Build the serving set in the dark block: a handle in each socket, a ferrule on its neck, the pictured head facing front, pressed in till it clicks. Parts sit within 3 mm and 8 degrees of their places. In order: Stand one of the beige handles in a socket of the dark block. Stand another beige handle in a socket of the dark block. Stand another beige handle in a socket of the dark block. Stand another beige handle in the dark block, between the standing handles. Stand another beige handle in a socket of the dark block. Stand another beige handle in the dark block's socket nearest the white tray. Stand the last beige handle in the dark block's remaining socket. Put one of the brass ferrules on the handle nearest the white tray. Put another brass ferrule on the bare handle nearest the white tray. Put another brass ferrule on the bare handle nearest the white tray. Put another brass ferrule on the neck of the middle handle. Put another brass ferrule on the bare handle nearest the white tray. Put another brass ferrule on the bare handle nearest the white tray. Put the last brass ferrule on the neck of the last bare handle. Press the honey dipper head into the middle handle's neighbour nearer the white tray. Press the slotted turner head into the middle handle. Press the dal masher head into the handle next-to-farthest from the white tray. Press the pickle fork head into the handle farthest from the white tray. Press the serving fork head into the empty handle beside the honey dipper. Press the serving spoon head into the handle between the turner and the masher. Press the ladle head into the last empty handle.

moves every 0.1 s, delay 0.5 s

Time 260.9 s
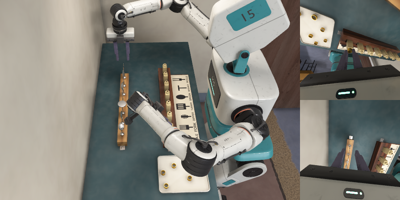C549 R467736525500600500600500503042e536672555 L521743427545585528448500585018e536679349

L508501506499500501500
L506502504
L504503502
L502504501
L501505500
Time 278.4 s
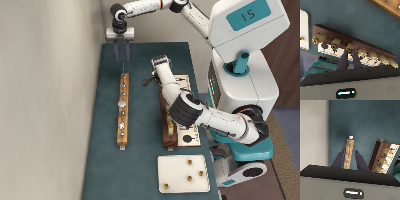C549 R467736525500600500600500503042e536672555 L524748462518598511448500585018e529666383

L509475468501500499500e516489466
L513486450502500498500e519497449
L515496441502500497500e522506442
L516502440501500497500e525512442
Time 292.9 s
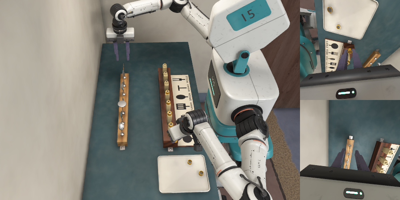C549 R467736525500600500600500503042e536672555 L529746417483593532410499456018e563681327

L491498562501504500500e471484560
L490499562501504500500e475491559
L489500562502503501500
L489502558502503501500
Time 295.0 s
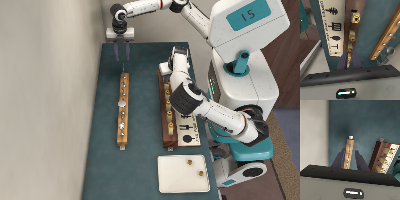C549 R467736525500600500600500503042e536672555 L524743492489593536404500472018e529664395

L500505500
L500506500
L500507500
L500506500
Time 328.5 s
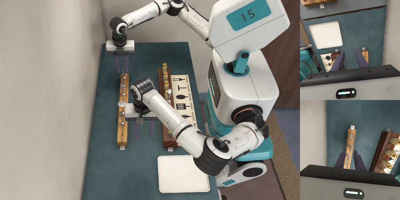C549 R468742509500600500600500503030e531673549 L493731397501600500400501497043e545672343

hold
L500500500
hold
R500503500
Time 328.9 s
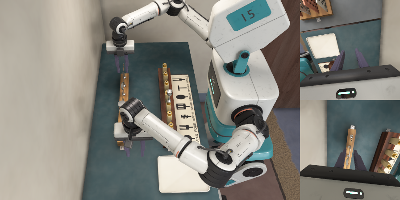C549 R468742509500600500600500503030e531673549 L487736383500600501400500498043e547676339

R500516500
R500531500
R500540500e495512502
R500541500
R501534500
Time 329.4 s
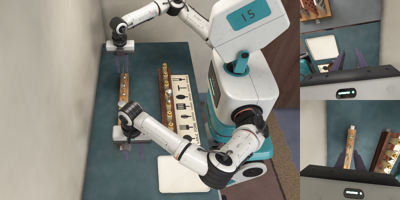C549 R468742509500600500600500503030e531673549 L486736382500600500400500498043e547676339

R501525500
R500513500
hold
hold
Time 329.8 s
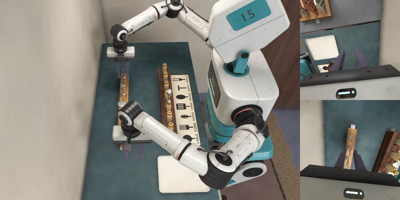C549 R468756509500600500600500503030e529678550 L486736382500600500400500498043e547676339

hold
hold
R500500500500500500470
hold
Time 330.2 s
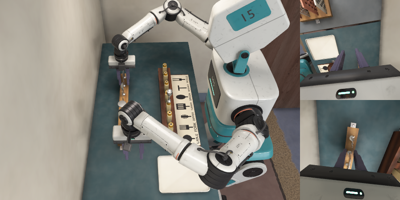C549 R468765509500600500600500503030e528681551 L486736382500600500400500498043e547676339

hold
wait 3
R500492500
R500477500
R511467495
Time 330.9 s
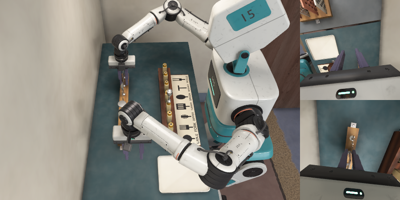C549 R468765509500600500600500503005e528681551 L487736382500600500400500498043e547676339

R530467486
R544471480e518477508
R549475477e519477507
R551477476e517481506
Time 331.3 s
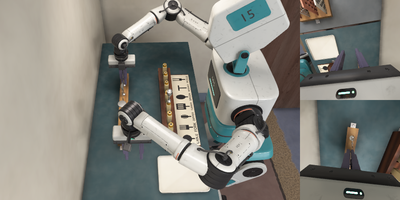C549 R468758509500600500600500503004e529680551 L486736382500600500400500498043e547676339

R551478476e516483504
R551480477e515483501
R552481476e514482499
R550482477e513483496
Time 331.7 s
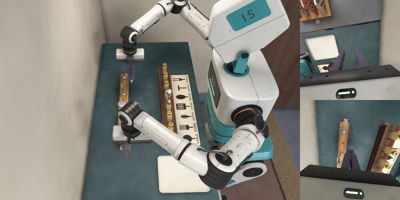C549 R487746500499600500600501503004e537670554 L486736382500600500400500498043e547676339

R546484479e511484494
R538490482e508488494
R527496487e504492495
R515500492e502496497
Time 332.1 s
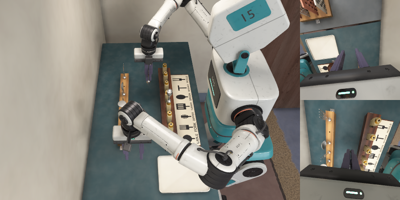C549 R506739491499600500600501503004e543662555 L486736383500600500400500498043e547676339

R506500496
hold
R500500500
hold
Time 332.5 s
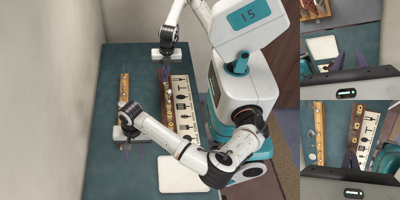C549 R522734483499600501600501503004e547657553 L487736382500600500400500498043e547676339

hold
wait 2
R500501498
R500502495
R500503495
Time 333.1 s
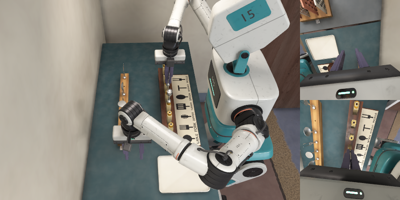C549 R523734482500600500600500503004e547656552 L486736382500600500400500498043e547676339

R500505497
R500507499
R500508500
R500511500
R500513500
R500513500
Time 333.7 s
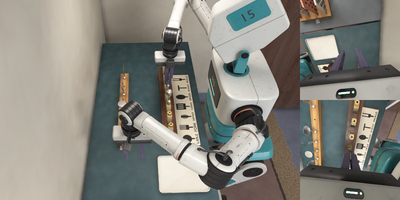C549 R523736480500600500600500503004e546656551 L486736382500600500400500498043e547676339

R500515500
R501516500
R500517500
R500515500
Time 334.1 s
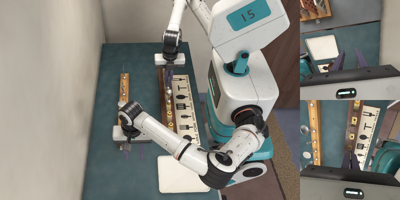C549 R523739480500600500600500503004e545657550 L486736382500600500400500498043e547676339

R500515501
hold
hold
R501509501
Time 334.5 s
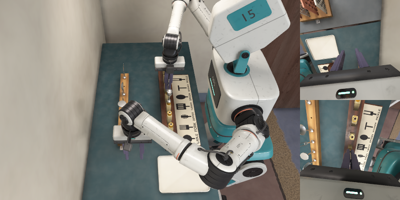C549 R523743480499600500600501503004e543658550 L487736383500600500400500498043e547676339

R501504501e501498499
R501500500e502497499
R501497499e501497499
R501496499
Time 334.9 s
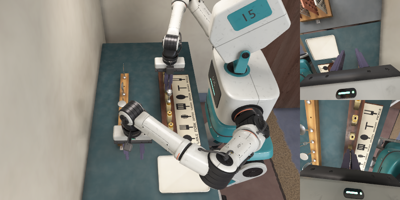C549 R523743480499600500600501503004e543659550 L487736382500600500400500498043e547676339

hold
hold
hold
hold
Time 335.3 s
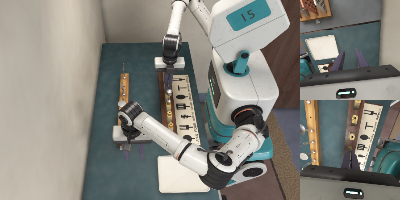C549 R524743480500600500600500503004e544658550 L486736382500600500400500498043e547676339

R500501500
R500503500
R500503500
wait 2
R500500500500500500540
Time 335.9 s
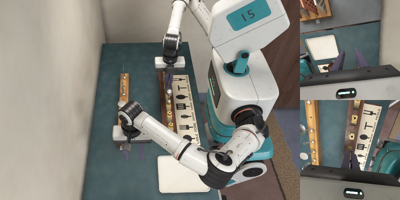C549 R524742480500600500600500503004e544658550 L486736383500600500400500498043e547676339

R500500500500500500540
R500500500500500500540
R500500500500500500540
R500500500500500500537
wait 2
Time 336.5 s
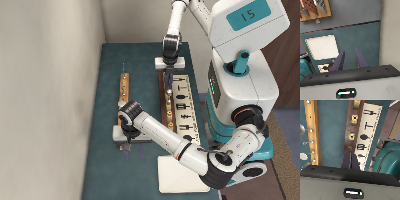C549 R524743480500600500600500503004e544658550 L486736383500600500400500498043e547676339

hold
hold
hold
R500497500
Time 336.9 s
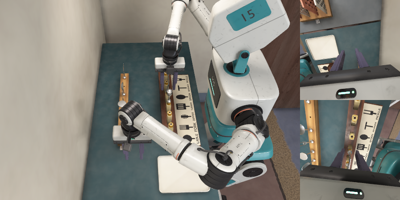C549 R524743480500600500600500503044e544658550 L486736382500600500400500498043e547676339

R500483500
R500465500
R500451500e515488501
R496447499e514487497
R479462492e499492486
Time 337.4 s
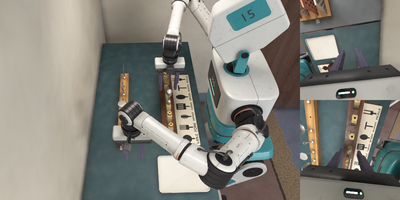C549 R524743480500600500600500503058e544658550 L486736382500600500400500498043e547676339

R460483485e483498475
R448504481e474505470
R445517481e471511469
R446525481e471515468
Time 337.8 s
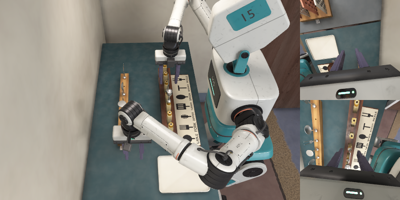C549 R523727480500600500600500503058e549653550 L486736383500600500400500498043e547676339

R447528481
R448530481
R450532482
R455534484
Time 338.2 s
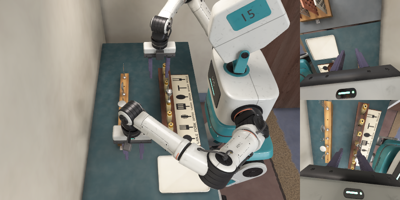C549 R503722473501600500600499503058e539655538 L486736382500600500400500498043e547676339

R463534487
R476529491
R487522495
R494513498
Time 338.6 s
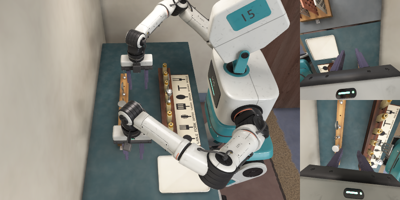C549 R481734465501600500600499503058e527665524 L486736382500600500400500498043e547676339

hold
hold
hold
hold
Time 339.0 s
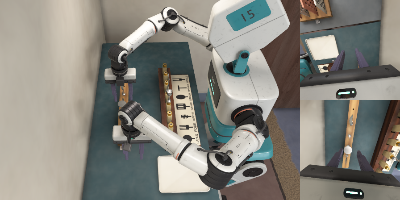C549 R470745462501600500600499503058e520674516 L486736382500600500400500498043e547676339

R500509500
R500517500e498504501
R500518500e498504500
R500513500e499504501
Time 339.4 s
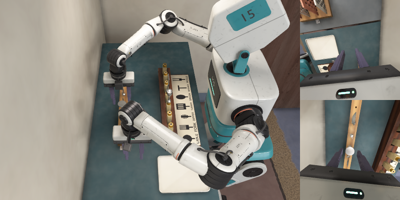C549 R469747461500600500600500503058e520675516 L486736383500600500400500498043e547676339

R501508500e499503501
Re500501501
hold
hold
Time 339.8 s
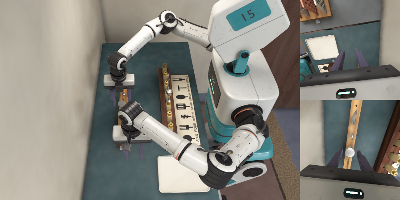C549 R469753461500600500600500503058e520676516 L486736383500600500400500498043e547676339

R499499500500500500460
R500500500500500500460
R500500500500500500460
R500500500
R500500500500500500460
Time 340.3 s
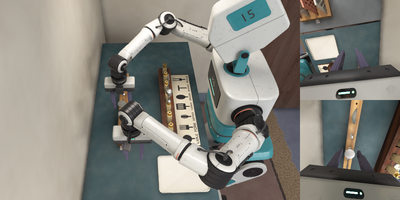C549 R469755461500600500600500503058e519677516 L486736382500600500400500498043e547676339

R500500500500500500490
R500498500500500500490
R500485500500500500490
R503471503
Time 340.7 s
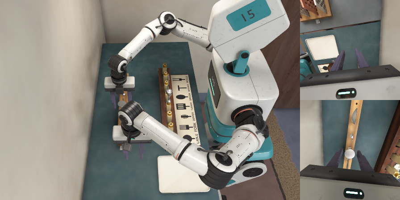C549 R469755461500600500600500503040e519677516 L486736382500600500400500498043e547676339

R516467516
R529471530
R536476538e523475548
R539479540e526479548
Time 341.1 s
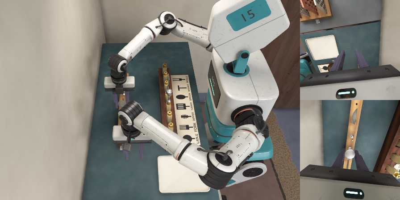C549 R469750462500600500600500503038e520676516 L486736382500600500400500498043e547676339

R541481540e528485547
R541482541e530490546
R540483542e532494544
R540483541e534498543
